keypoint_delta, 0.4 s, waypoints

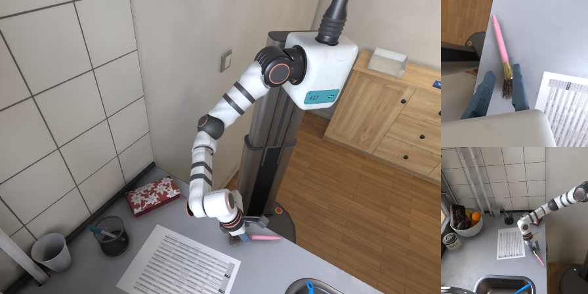R 137 757 393, 47 88 1, 3 0 -100, 40. Camera 1700, 5 69 72, 100 -7 0

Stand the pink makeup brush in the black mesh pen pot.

R500524504502501498501500498
